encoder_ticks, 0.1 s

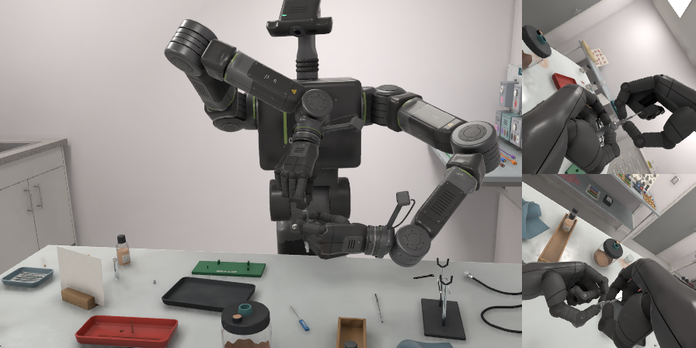R joints 124 11 -120 111 78 -77 120, 444 -36 192, 3 -3 -100, 93 -37 4, 0, tips 18 36 106, 19 53 107, 7 45 63, -10 43 57, -22 42 51. L joints 78 27 -114 75 -147 -57 -38, 436 -39 176, -65 -73 21, -75 67 2, 0, tips 18 -36 106, 19 -55 108, 7 -45 62, -11 -43 55, -23 -42 51. Torso joints 370. Base. Camera 1378 -72 502, -97 -5 -24, -4 100 -4
3464,2177,684,3315,2941,1174,3413,0,18,36,106,19,53,107,7,45,63,-10,43,57,-22,42,51,2938,2360,752,2902,378,1394,1620,0,18,-36,106,19,-55,108,7,-45,62,-11,-43,55,-23,-42,51,370,0,0,2048

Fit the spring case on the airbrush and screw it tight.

3449,2172,702,3301,2952,1136,3427,0,18,39,104,20,49,105,7,45,63,-10,43,56,-21,42,52,2939,2361,753,2904,379,1395,1620,0,20,-55,95,24,-35,90,7,-45,62,-11,-43,55,-22,-42,50,369,0,0,2048
